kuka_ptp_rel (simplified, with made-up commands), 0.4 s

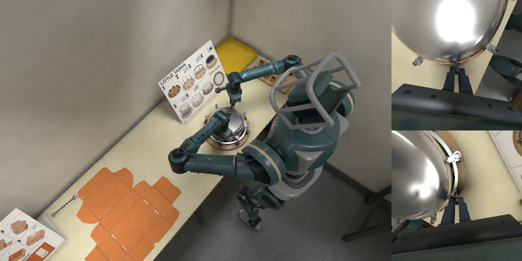R joints 72 22 -83 90 73 -90 0, 465 -59 103, 0 0 -100, 92 -38 0, 10. L joints 82 45 -102 125 75 -79 0, 342 144 102, 0 0 -100, -99 -14 0, 10. Torso joints 474. Base. Camera -118 605 1381, 40 -27 -88, -65 -76 -6

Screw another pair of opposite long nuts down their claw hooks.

R: PTP_REL {A1 -3.10, A2 -0.54, A3 4.12, A4 -0.04, A5 -3.01, A6 -2.95, A7 49.00}
R: GRIP(0.3)
L: PTP_REL {A1 2.44, A2 -0.62, A3 -2.81, A4 0.28, A5 0.31, A6 1.67, A7 -49.06}
L: GRIP(0.3)
